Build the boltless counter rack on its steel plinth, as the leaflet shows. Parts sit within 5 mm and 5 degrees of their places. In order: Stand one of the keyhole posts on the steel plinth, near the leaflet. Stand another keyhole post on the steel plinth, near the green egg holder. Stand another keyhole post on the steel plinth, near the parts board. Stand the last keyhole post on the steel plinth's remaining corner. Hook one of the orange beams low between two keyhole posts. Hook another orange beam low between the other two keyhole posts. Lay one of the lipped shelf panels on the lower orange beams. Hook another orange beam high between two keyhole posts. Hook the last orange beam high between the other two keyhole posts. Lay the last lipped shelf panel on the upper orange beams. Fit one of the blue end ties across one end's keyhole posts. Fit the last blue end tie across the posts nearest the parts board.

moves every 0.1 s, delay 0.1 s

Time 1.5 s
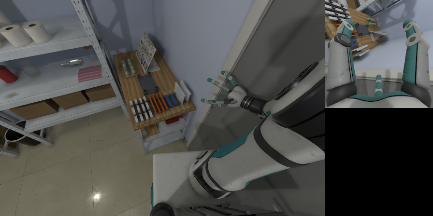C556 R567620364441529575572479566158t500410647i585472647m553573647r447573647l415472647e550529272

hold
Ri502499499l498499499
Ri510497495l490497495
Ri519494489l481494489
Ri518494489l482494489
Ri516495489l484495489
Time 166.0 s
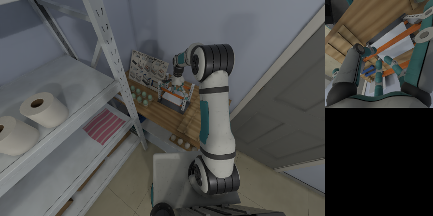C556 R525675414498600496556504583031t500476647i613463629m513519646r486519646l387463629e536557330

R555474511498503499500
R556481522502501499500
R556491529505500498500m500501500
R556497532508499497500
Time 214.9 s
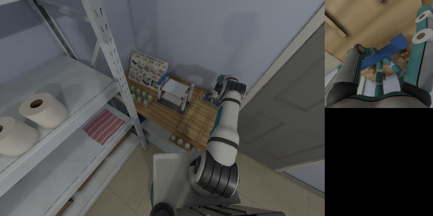C556 R612723426500600500554500584025t500480646i605466636m511517645r490517646l398466638e578606346

R485453502505514498500i494502504l503501502
R473451502508521498500i493502504
R462453502511526499500i493502504m493484490r507481489l503501502
R456455501512526500500i493502504m493483491l503501502
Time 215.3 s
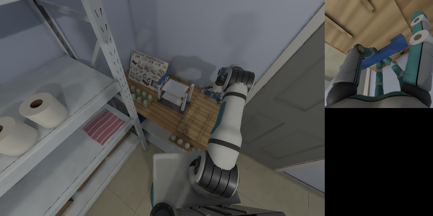C556 R606704427502600507568493573025t500480646i598468640m511517645r490517646l401468641e573586343

R456455498511523500500
R459455494509523502500i496501502m494483491r507481489
R463456489506528504500
R467460485502534506500
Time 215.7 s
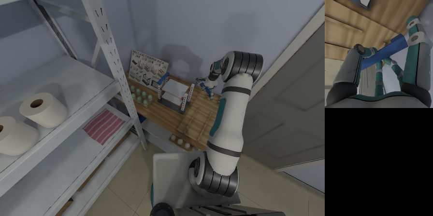C556 R590687428507598521587484546025t500480646i591470644m511517645r490517646l404469642e562564334

R470465483499537508500
R470469483496537508500r506480489
R467471483494537508500
R460474486492535508500
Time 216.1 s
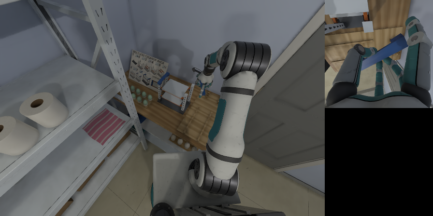C556 R574669421509598517599493491025t500480646i590471645m511517645r489517646l404469642e554553326

R452479489490530508500
R456492492491522507500m495482490r506480489
R471508495494513505500
R487514498496506503500
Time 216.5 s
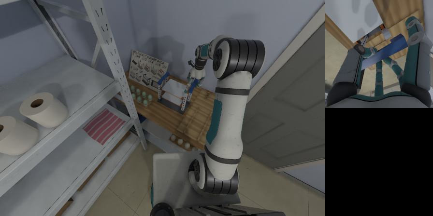C556 R556661416503600503587499450025t500479646i590471645m511517645r489517646l404469642e548551324

R496508499
hold
Rm495482491r505479489
hold
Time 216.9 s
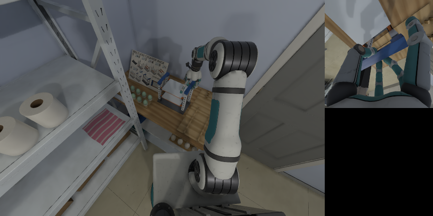C556 R552666415500600499584499446025t500479646i590471645m511517645r489517646l404469642e547553327

hold
hold
hold
R502499499m497482491r505480490
hold
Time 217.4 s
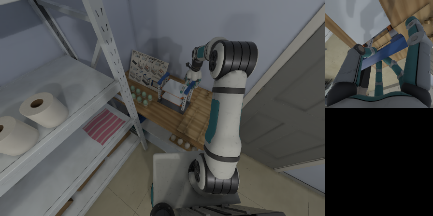C556 R552665415500600499584499446025t500479646i590471645m511517645r489516646l404469642e547553327

R502500499
hold
hold
Rr504479489
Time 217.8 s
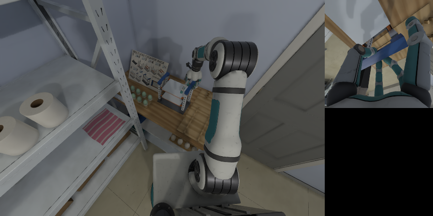C556 R552666416500600499584499446025t500479646i590471645m511516645r489516646l404469642e547553327

R501500499
R500502499
R500504500499499500500
R500505500499499499500
R500505500499499499500
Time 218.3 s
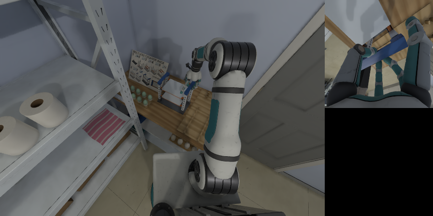C556 R552667416500600498584499446025t500479646i590471645m511516645r488516646l404469642e547554328

R501505499
R501505499
R501504499t500524485m498483491r503480489
R501504499
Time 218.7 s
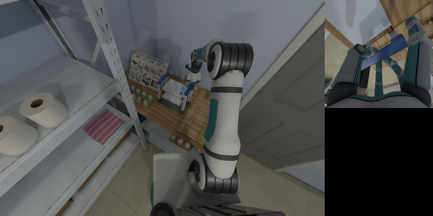C556 R552670416501600497585498447025t500479646i590471645m511516645r488516646l404469642e547555329

R501505499
R501505499
R501505499
R501505499
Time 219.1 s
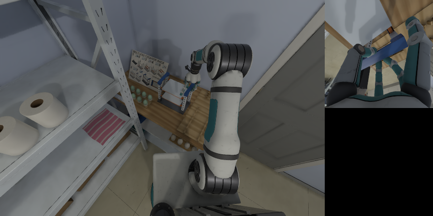C556 R552672416501600497585498447025t500479646i590471645m511516645r488516646l404469642e547556330

R501504498
hold
Rm499483492r502480490
R500500499
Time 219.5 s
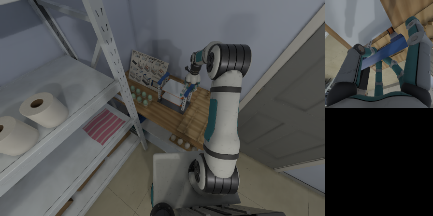C556 R552674416501600498585498447025t500479646i590471645m511516645r488516646l404469642e547557331

hold
hold
Rt500521488m499486494r503483492
Rt500509496m500494498r501493497
Rt500499500m501500500r499500500
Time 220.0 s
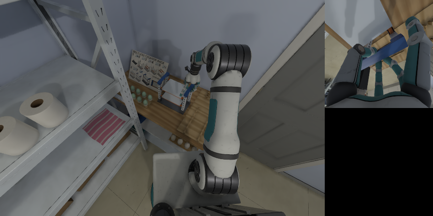C556 R552674416501600498585498447025t500479646i590471645m512516645r488516646l404469642e547557331

hold
Rm501500500r499500500
Rt500500499m501501500r499500500
R501499499t500499500m502502500r498502500
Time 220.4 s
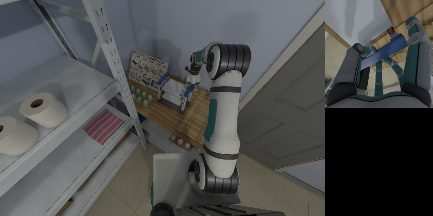C556 R552674416501600498585498447028t500476647i590471645m512518646r488517646l404469642e547557331

Rt500494500i505498497m505505500r495506500l496499497
Rt500492499i514496492m506507500r493509499l491497494
Rt500494500i516495490r495506500l490497493
Rt500498500i512496492m502503501r498503501l490497493
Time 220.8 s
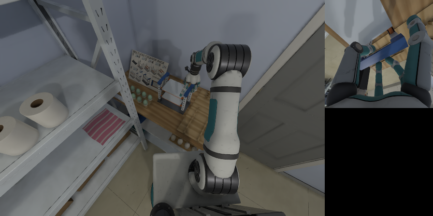C556 R552674416501600497585498447040t500471647i595469642m516522646r484522646l401468640e547557331

Ri510497493l492497493
Ri507498494l493498494
R501492499i505498495
R501483499
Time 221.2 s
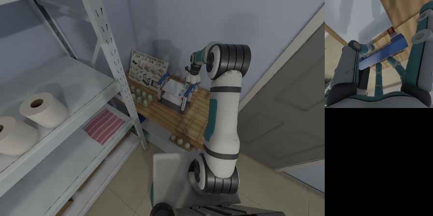C556 R552674416501600497585498447046t500469647i611464631m518525647r482525647l390464632e547557331

R501478499i504499496
R500480499i504499496
R500486499
hold
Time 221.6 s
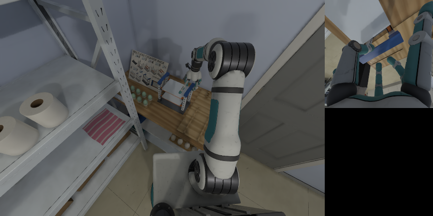C556 R552666416501600498585498447046t500469647i609465633m518525647r482525647l388464630e547554328

hold
hold
R501489493502500500500t500498500m501502500r499502500
R500478486506500500500t500494500m504505500r497505500
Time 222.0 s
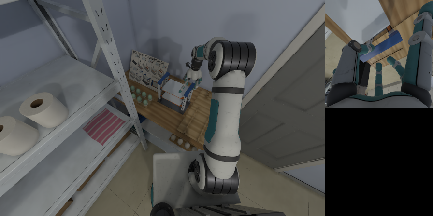C556 R552665416501600497585498447046t500469647i609465633m518525647r482525647l388464630e546554328

R500471475510500500500t500491500m505508500r495507500
R499471465512500499500t500489500m507509500r493509500
R498472461514500499500t500489500m507509500r493510500
R498474462514500499500t500489500m507510500r493510500
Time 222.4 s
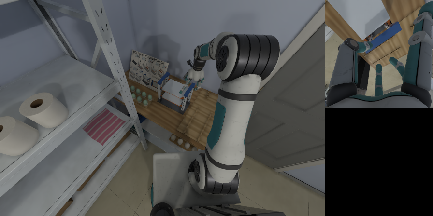C556 R552655407502599510585504447063t500460647i609465633m523532647r477531647l388464630e546541312

R499479469511500500500t500490500m506509500r494509500
R500485478508500500500t500494500m504506500
R501492489
R501497496
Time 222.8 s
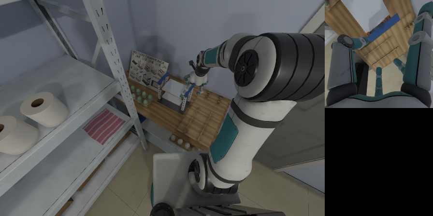C556 R551646395503596528585513448088t500448647i609465633m530542647r470542647l388464630e545532291

hold
hold
hold
hold
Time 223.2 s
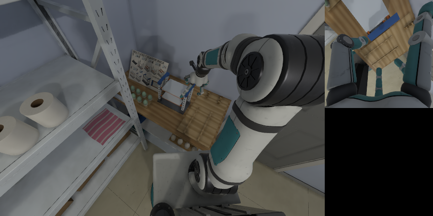C556 R551645394503596528585513449090t500447647i609465633m531543647r469543647l388464630e544532289

hold
hold
hold
hold
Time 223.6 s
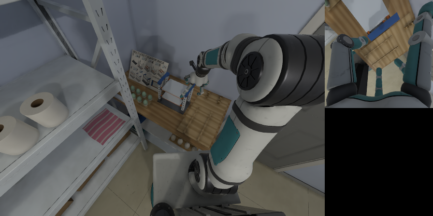C556 R551645394503596528585513448090t500447647i609465633m531543647r469543647l388464630e544532290

hold
hold
hold
hold
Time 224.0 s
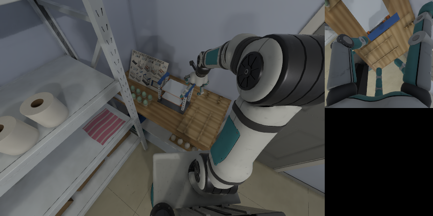C556 R551645394503596528585513448090t500447647i609465633m531543647r469543647l388464630e544532290

done
